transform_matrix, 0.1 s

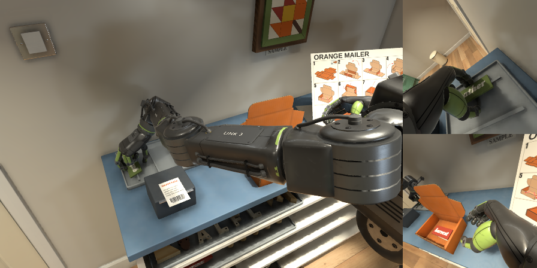R 365 -167 140, -2 81 -58, 100 3 0, 37, tips 15 21 124, 21 72 126, 3 72 126, -12 72 122, -27 75 109. L 609 456 24, 1 2 -100, 2 -100 -2, 53, tips 15 -13 124, 24 -81 126, 6 -80 125, -10 -40 66, -22 -39 60. Base. Camera -116 514 620, 75 -33 -58, -42 -90 -4
right matrix: -0.015 1.000 -0.021 0.365 0.579 0.026 0.815 -0.167 0.815 0.001 -0.580 0.140; gripper: 0.037; thumb: 0.015 0.021 0.124; index: 0.021 0.072 0.126; middle: 0.003 0.072 0.126; ring: -0.012 0.072 0.122; little: -0.027 0.075 0.109
left matrix: 1.000 0.019 0.006 0.609 0.019 -1.000 0.021 0.456 0.007 -0.021 -1.000 0.024; gripper: 0.053; thumb: 0.015 -0.013 0.124; index: 0.024 -0.081 0.126; middle: 0.006 -0.080 0.125; ring: -0.010 -0.040 0.066; little: -0.022 -0.039 0.060
base: 0.000 0.000 0.000

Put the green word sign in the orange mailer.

right matrix: -0.015 1.000 -0.021 0.365 0.580 0.026 0.814 -0.167 0.815 0.000 -0.580 0.140; thumb: 0.015 0.020 0.124
left matrix: 1.000 0.020 0.006 0.609 0.020 -1.000 0.019 0.454 0.007 -0.019 -1.000 0.022; ring: -0.010 -0.040 0.065; little: -0.021 -0.038 0.059
